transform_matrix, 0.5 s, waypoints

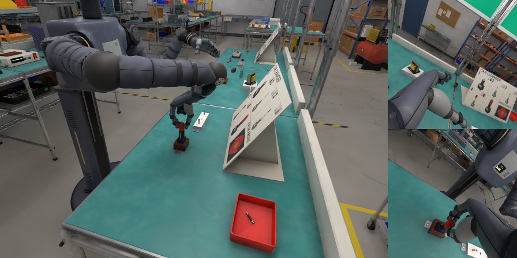R 475 -211 896, 0 0 -100, -98 18 0, 14, tips 14 32 124, 24 61 126, 6 61 125, -10 40 66, -22 39 59. L 473 308 1046, 40 -83 -39, -91 -42 -2, 96, tips 15 12 123, 21 -106 124, 4 -106 125, -13 -107 122, -28 -104 102. Base. Camera 654 -863 1284, -17 84 -51, 98 22 3
right matrix: -0.180 -0.984 0.001 0.475 -0.984 0.180 -0.002 -0.211 0.002 -0.001 -1.000 0.896; gripper: 0.014; thumb: 0.014 0.032 0.124; index: 0.024 0.061 0.126; middle: 0.006 0.061 0.125; ring: -0.010 0.040 0.066; little: -0.022 0.039 0.059
left matrix: 0.147 -0.907 0.396 0.473 -0.367 -0.421 -0.829 0.308 0.919 -0.023 -0.395 1.046; gripper: 0.096; thumb: 0.015 0.012 0.123; index: 0.021 -0.106 0.124; middle: 0.004 -0.106 0.125; ring: -0.013 -0.107 0.122; little: -0.028 -0.104 0.102
base: 0.000 0.000 0.000

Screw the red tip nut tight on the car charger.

right matrix: -0.963 -0.270 0.001 0.475 -0.270 0.963 -0.008 -0.212 0.001 -0.007 -1.000 0.896; gripper: 0.000; thumb: 0.017 0.046 0.120; index: 0.023 0.054 0.123; middle: 0.006 0.055 0.123; ring: -0.010 0.040 0.060; little: -0.021 0.039 0.055
left matrix: 0.146 -0.907 0.396 0.473 -0.368 -0.421 -0.829 0.307 0.918 -0.024 -0.395 1.046
